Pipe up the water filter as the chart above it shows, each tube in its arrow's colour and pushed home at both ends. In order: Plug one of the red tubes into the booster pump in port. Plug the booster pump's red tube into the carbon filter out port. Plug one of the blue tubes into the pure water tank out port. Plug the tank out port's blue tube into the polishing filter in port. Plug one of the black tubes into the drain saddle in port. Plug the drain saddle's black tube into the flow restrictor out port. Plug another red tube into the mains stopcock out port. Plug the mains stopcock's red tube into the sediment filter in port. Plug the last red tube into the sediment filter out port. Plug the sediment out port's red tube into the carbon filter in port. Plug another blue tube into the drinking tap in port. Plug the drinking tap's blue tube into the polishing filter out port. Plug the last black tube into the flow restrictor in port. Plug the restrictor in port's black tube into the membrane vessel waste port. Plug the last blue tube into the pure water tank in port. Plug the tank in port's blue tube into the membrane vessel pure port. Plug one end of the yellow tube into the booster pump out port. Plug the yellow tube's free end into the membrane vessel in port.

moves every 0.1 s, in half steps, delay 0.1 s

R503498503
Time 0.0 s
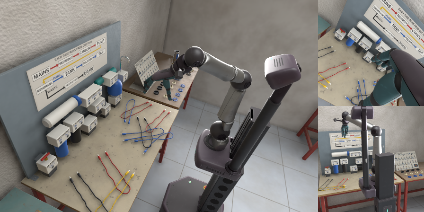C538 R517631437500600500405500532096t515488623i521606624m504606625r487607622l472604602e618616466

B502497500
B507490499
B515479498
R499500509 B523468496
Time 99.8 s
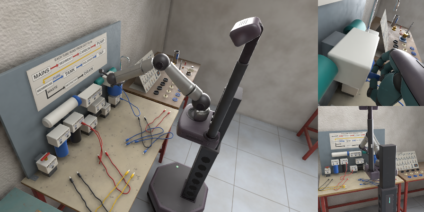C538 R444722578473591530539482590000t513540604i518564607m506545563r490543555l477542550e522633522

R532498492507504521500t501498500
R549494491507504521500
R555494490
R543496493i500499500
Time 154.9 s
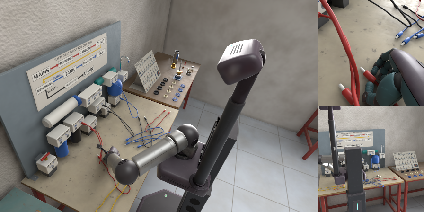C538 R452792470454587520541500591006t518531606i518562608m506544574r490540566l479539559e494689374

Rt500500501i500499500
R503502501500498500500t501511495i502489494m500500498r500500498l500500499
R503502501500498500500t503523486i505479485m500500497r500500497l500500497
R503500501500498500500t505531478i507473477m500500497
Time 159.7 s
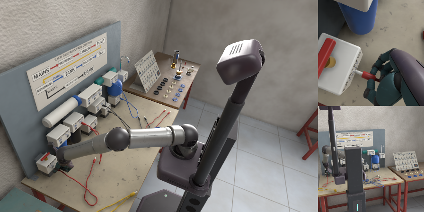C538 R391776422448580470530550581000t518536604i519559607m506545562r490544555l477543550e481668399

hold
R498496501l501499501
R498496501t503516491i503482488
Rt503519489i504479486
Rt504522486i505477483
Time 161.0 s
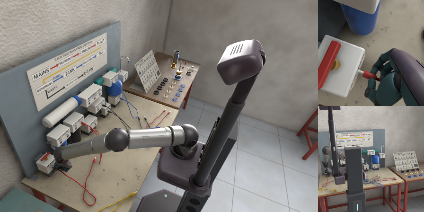C538 R389776423449581471534550580000t517539604i518560607m506545562r490544555l478542551e480671401

R476492506
R474490510
R470492511
R472492510
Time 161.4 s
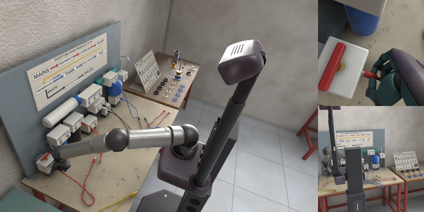C538 R388776423449581471534550580000t515540603i518562607m506545562r490544555l478542551e479673402

hold
hold
hold
hold
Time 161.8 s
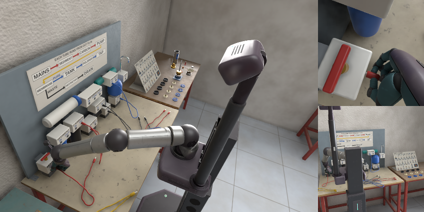C538 R387776424449581471535550579000t513541602i518562607m506545562r490544555l478542551e479674403

R491494504t507520487i506473483
R496496502498500501500t503507496i502489496
R500496500t500499500i500501500
R504498498500500500500t500497500i500503500
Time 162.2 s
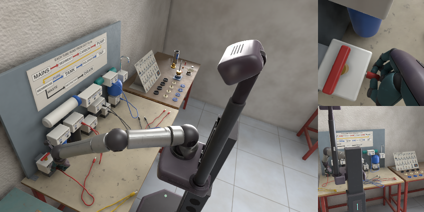C538 R387776424449581471535550579000t513539603i518562608m506545562r490544555l478542551e479673403

R514500496502508505500
R528502494505516511500
R542502492505516511500
R545500493
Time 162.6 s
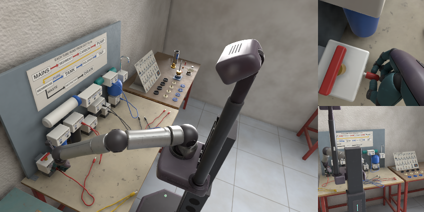C538 R389776423444579475537550578002t513537603i518565607m506545562r490544555l478542551e481672398

R536500497
Rt502496501i500498500m500499504r500498504l500499503
R511500500t503495502m500499506r500499503
Rt503495503i500499500m500500506r500498506l501498506
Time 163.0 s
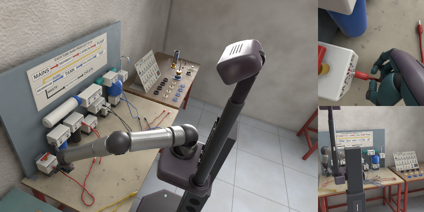C538 R393776423443579477538550578004t515534604i518564607m506544566r490542558l478541553e483669395

Rt502496502m500500506r500499503l501499504
Rm500500506r500497504l500500503
Rt501504501i500495500m500499505r500499505l501500503
Rt501504501i500495500
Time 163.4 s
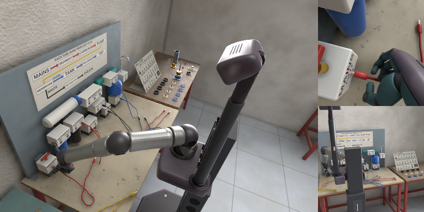C538 R393776422443579477538550578007t517531606i518563608m506544573r490540563l478540557e483669395

Rl501499502
R503498501500498500500t500502500i500495500
Ri500495500
Rt500502500i501495500
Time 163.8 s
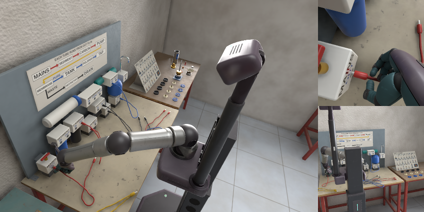C538 R393776422443579477538550578000t517536607i518557608m506543574r490540566l479539559e483669395

R501496502500498500500t500502500i500495500
R501496502500500500500t501503500i501495500
R499496503500502500500t500503500i501495499
R495496502t500505499i500498499
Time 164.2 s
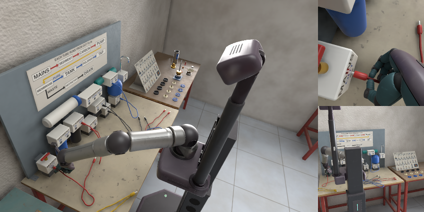C538 R393776423443579477538550578000t517536607i519554609m506543574r490540566l479539559e483669395

R487496506
R484494507t501507496i501492495
R480494509t504519486i505479485m500500497r500500497l500500498
R478492510t507529475i508471473
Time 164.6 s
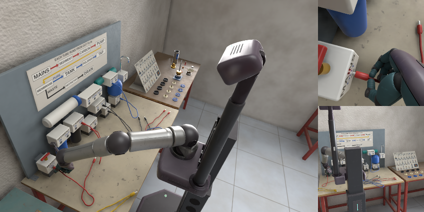C538 R392776423444579477539550578000t516538607i519555609m506543574r490540565l479539559e482670396

R476492511t507531472i508470470m500500497r500500497l501500497
R477490512501500502500i508470471m500500497r500500497l501501497
Rt507529474i508470473m500500497r500500497
Rm500500497r500500497l501500498
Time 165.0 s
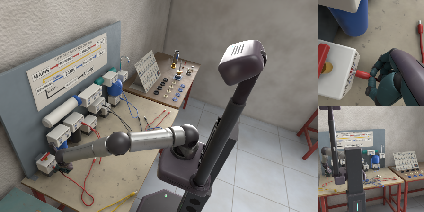C538 R392776422444580477539550577000t516542604i519557607m506543569r490540561l479540555e482671396

R482492513m500500497r500500497l500500498
Rm500500497l500500498
Rm500500497r500501497l500500498
Rm500500497l500501498
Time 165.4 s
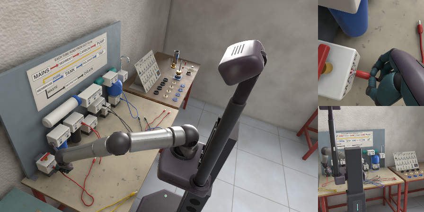C538 R392776423444580478539550577000t516542604i519557607m506543566r490540558l479540553e482671396

R479492512m500501498
R476492511m500501498r500501499
Rt507527476m500501499l500501499
Rm500501499r499501499
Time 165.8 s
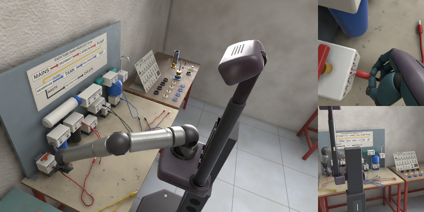C538 R391776423443579478539550577000t516542605i519557607m506544563r490541557l478541552e482672396

Rr499501499
Rr499502499
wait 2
R494494505t506524481i507470478m500500501r500500501l500500501
R503496503500500500500t503509492i503485491m500499505l501498502
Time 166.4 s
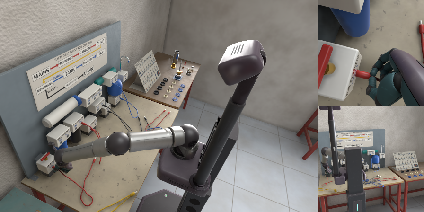C538 R391776423443579478539550577000t516543605i519557607m506545563r490543556l478542551e482672396

R512488501t501488501i499506500m500501507r500498505l501498505
R521480504t500481502i498515501m500499509r500497509l501498507
R549462506505506498500t500480502i497518501m500499507
R582450511513516494500t500487502i498512501
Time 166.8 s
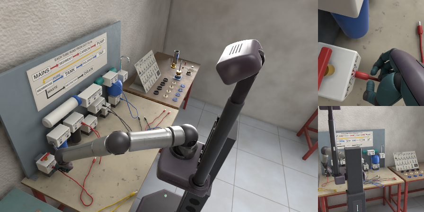C538 R393774424444580479540549577015t517526607i517569608m506544572r490540564l479539558e483668395

R611448527526530490500t500496500i500503500m500500502r500500502l500500502
R629458547536544484500i500499500
R636478568543552478500
R634498583546558475500t500501500
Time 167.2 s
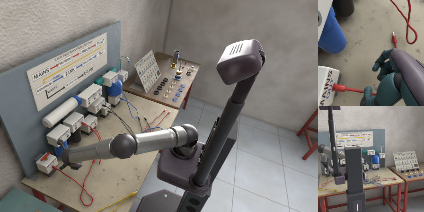C538 R410768429447585501557534575021t517522607i517572608m506544574r490540566l478539560e490663383

R627520588547558472500
R616540588546556471500
R591554571538546472500
R562558551528534479500
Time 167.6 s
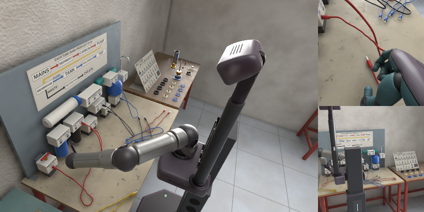C538 R429773443465587534579509560020t517522607i517572608m506544574r490540566l478539560e491675378

R535544530516522486500
R519526513
R510510507
hold
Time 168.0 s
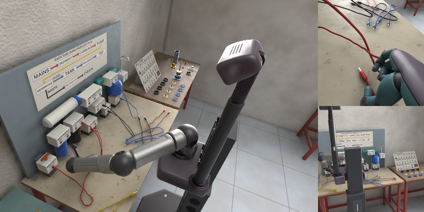C538 R433778447474587543585500553020t517522607i517572608m506544574r490540566l478539560e489683380

hold
hold
R504500523
R505502541500502500500
R506512552500504500500
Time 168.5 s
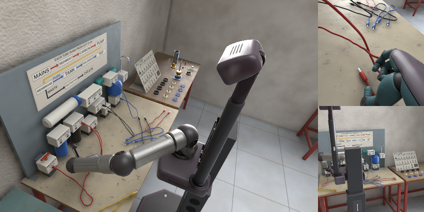C538 R433779449474587543585500552020t517522607i517572608m506544574r490540566l478539560e489683381

R505524546
R505546531499504503500
R503564516
R504564509
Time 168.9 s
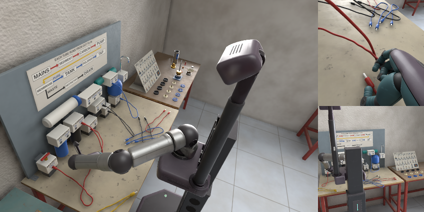C538 R434784455475587543586500551020t517522607i517572608m506544574r490540566l478539560e487688385

R503554503
R503540501
R503528501
hold
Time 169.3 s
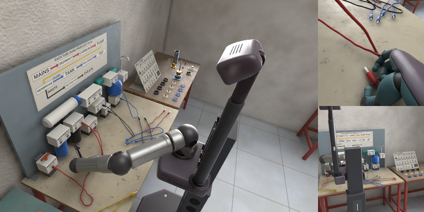C538 R434792455475587543586500550020t517522607i517572608m506544574r490540566l478539560e486693387

R503508501
hold
hold
R503504501t500504500i500495500
R503502501
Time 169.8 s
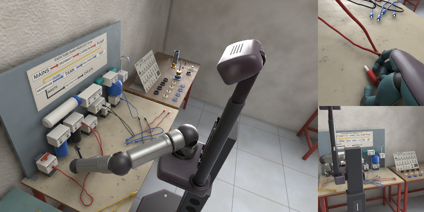C538 R434792455474587543586500551020t517523606i517571607m506544574r490540566l478539560e486694387

R503502501500500500500
Rt500503500i501496500
R503502501500498500500i500496500
Rt499498500i500496500
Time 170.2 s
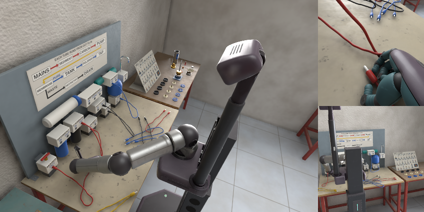C538 R434792455474587543586500551013t518526606i518566607m506544574r490540566l478539560e486694387

Ri500496501
R503500501500498500500i500496501
Rt499498501i501496501
R500502500500496500500i501496501
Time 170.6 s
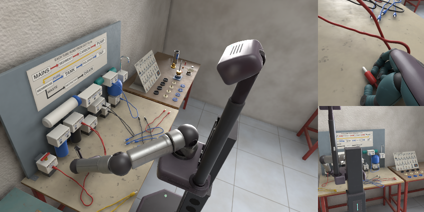C538 R434792455474587543586500551013t518524606i518562608m506544574r490540566l478539560e486694387

Ri500495500
Ri500495500
Ri500495500
R500500500498498501500i501495500
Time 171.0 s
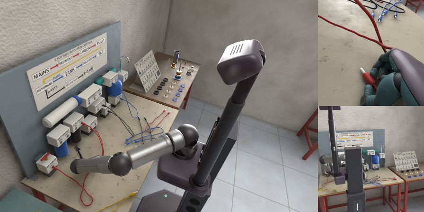C538 R434792455474587543585500552010t518524606i519556608m507544574r490540566l478539560e486694386

R500494500498502501500i500498500
R500484500499504503500t500513496i502489493m500500499r500500499l501500499
R500468500t502526488i505479483m500500497r500500497l501500497
R500448500t503529486i505478481
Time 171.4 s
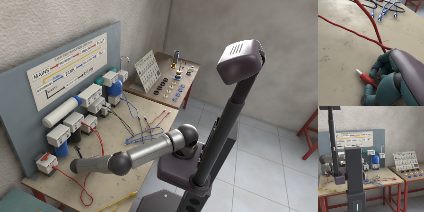C538 R434791455474587543586501551003t517529605i521552607m507544573r490540565l479539559e486692386

R493424494499492503500t503520491i503482486m500500497r500500497
R482402488497482503500t503517492i504482488m500500497r500500497l501501497
R466380478496466506500t502515493i503483490m500500497
R451368469493454508500i504482488m500500497r500500497
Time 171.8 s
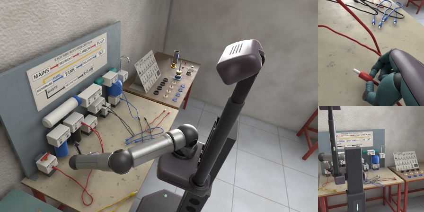C538 R431778454469587540582503557001t518533607i519554609m507544569r490540561l479540555e488682382

R437362462492444510500t501516491i504481487m500500497r500501497l500500498
R427364458490438511500
R414370460487432510500i504480486m500500497r500501497l500500498
R407382463487432510500
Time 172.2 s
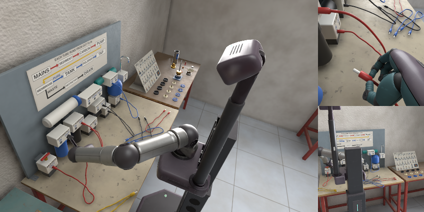C538 R420758447455586523561510579001t518533607i519554609m507544566r490541558l479540553e494663378

R408412476488442508500m500500497r500501498l500501498
R420444488490456507500
R446472498494472505500
Rt502516490m500501499r500501499l500501499
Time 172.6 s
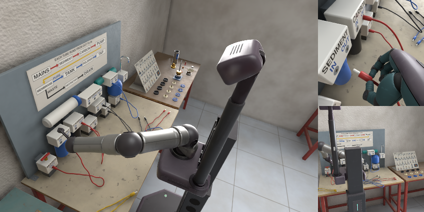C538 R406747443449586505537517591001t518533607i519554610m507544563r490542556l478541551e494653383

hold
hold
R503498501500500500500
hold
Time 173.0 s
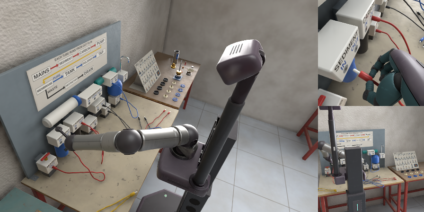C538 R405747443448585503534518592001t518533607i519554610m507545562r490542556l478542550e493653384

hold
hold
hold
hold
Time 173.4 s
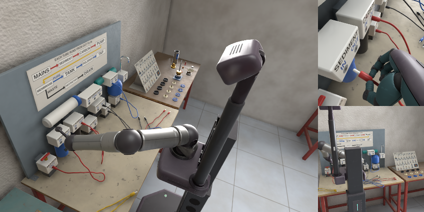C538 R405747443448585503535518592001t518533607i519554610m507545562r490542556l478542550e493653384

hold
R492498506495488485500
R482496513492478473500
R476494515492478473500
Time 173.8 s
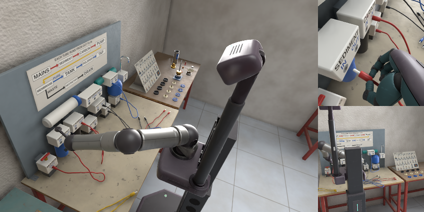C538 R404747443452588500532517593001t518533607i519554610m507545562r490542556l478542550e492652387

R480494513
R484494509
R487496506
hold
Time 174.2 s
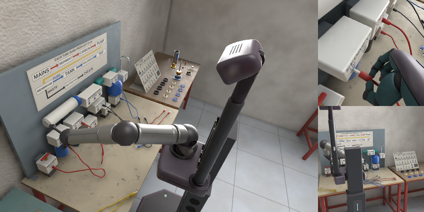C538 R401746445459591496527517595001t518533607i519554610m507545562r490542556l478542550e489651393

hold
R499498503
Rt502519488i505477482r499501500
Rt503523485i506474479
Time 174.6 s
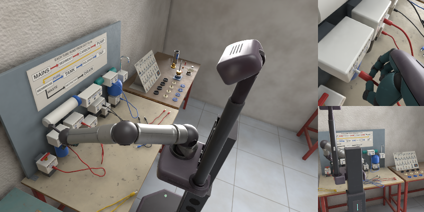C538 R401747445459591495527517595001t518533607i519554610m507545562r490542556l478542550e489652393

Rt503525482i507472475
Rt504529477i508470470
R500498504499510498500t505531474i509468466
R501498506498518496500
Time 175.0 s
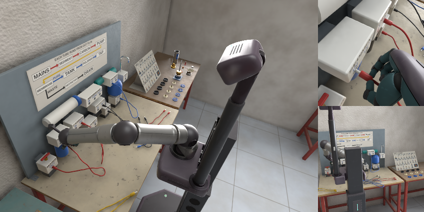C538 R400747445460591496528517595000t517535606i519555609m507545562r490543556l478542550e488652393

R495496509498518496500t505530475i509467467
R492496510
R485494511
R480494509
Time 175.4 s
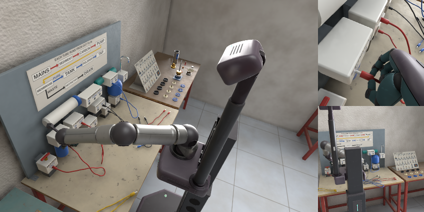C538 R400746445461592498535517592000t515537605i518558608m507545562r490543556l478542550e487654394

R477494508
R477496508
R475494509t508527477
R474496510
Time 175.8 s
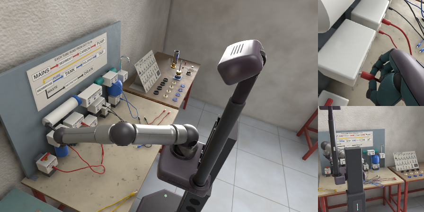C538 R398746446461592498536517592000t513538604i518558608m507545562r490543556l478542550e486656396

R475496509499500503500
R477496508
hold
hold
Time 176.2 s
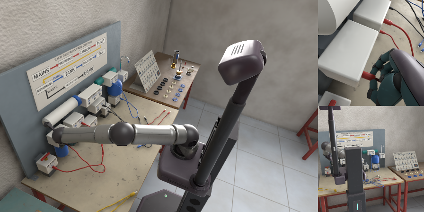C538 R397746446461592498536517592000t512538604i518559608m507545562r490543556l478542550e485657397

hold
hold
hold
R492496506t509524482i508467474m500500501r500500501l500500501
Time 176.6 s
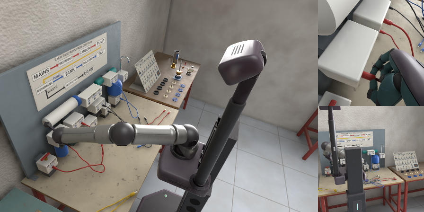C538 R397746446461592498536517592000t512538604i518559608m507545562r490543556l478542550e485657397

R497498503500500500500t507513493i504481488m500499505r500499502
R501500502t505495501i500501498m500499506r500499505l501498504
R503498501t504489503i499510500m500498508r500498506l501498505
R506490499t504487504i498512500m500499507r500499504
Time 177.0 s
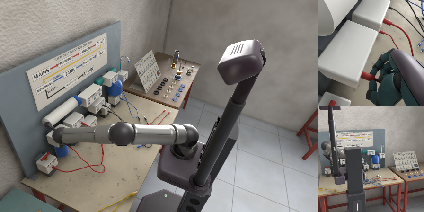C538 R396747447460592499536517592004t516533605i518561607m507544569r490542560l478540554e485657397

R522478501499500498500t503489502i499511500r500500502
R551464512500508500500t501496500i500503500m499501503r500500502l500500502
R582454531502520499500t500501498i500499500
R611456562504534500500t499502499r500500502
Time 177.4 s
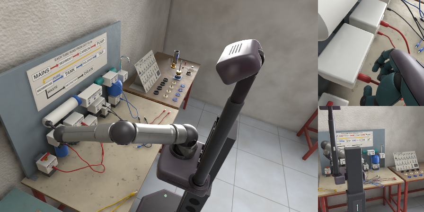C538 R401743448461592500539517590017t518524607i517570607m506544574r490541563l478540557e488651395

R629460587504546500500r500500502l501500502
R639466604505552502500
R641472614507556501500
R641476619506556499500r500499501
